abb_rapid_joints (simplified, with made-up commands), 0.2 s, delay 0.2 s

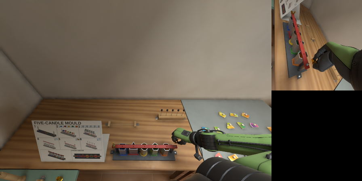R joints -56 77 115 -15 57, 289 -369 944, 3 -6 -100, 93 37 1, 8, tips 15 35 124, 25 59 126, 6 57 125, -10 43 56. Torso joints 874. Base. Camera 126 -31 1634, 67 -27 -69, -37 -93 0
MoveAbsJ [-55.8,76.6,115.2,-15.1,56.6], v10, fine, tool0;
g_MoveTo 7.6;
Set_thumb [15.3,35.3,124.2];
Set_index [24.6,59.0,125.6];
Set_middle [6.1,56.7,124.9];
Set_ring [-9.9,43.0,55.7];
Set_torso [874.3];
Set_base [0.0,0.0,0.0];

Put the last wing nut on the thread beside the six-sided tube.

MoveAbsJ [-56.9,75.2,115.3,-12.7,55.2], v50, fine, tool0;
g_MoveTo 0.0;
Set_thumb [16.4,50.4,119.1];
Set_index [22.3,50.1,122.5];
Set_middle [5.9,49.7,121.3];
Set_ring [-9.9,42.6,56.0];
